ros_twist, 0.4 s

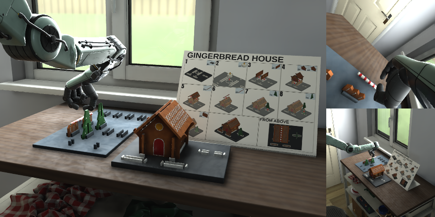R 758 77 45, 17 6 -98, 3 100 6, 6, tips 22 38 129, 24 74 130, 8 52 90, -13 49 80. Base. Camera -195 -501 351, 93 27 -26, 28 -96 2

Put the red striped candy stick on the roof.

twist: {linear: {x: 0.000, y: -0.005, z: -0.056}, angular: {x: -0.03, y: 0.00, z: 0.02}}
gripper: {position: 0.007}
thumb: {thumb_x: 0.000, thumb_y: 0.000, thumb_z: 0.000}
index: {index_x: 0.000, index_y: 0.000, index_z: 0.000}
middle: {middle_x: 0.000, middle_y: 0.000, middle_z: 0.000}
ring: {ring_x: 0.000, ring_y: 0.000, ring_z: 0.000}
cmd_vel: {linear: {x: 0.000, y: 0.000}, angular: {z: 0.000}}
